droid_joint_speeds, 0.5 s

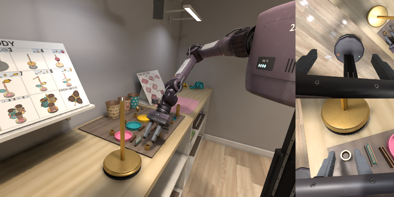R joints 62 75 -105 113 -10 -9 -113, 459 -216 71, 49 45 -74, 68 -74 0, 38. L joints 154 7 -138 79 -78 68 140, 499 117 521, 0 0 -100, 0 -100 0, 110. Torso joints 840. Base. Camera 557 398 443, -12 -95 -29, -99 12 4

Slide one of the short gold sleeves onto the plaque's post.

[-0.06, -0.10, -0.01, -0.10, 0.07, 0.00, -0.02, 0.66, 0.00, 0.00, 0.00, 0.00, 0.00, 0.00, 0.00, 0.00, 0.000, 0.000, 0.000, 0.000]
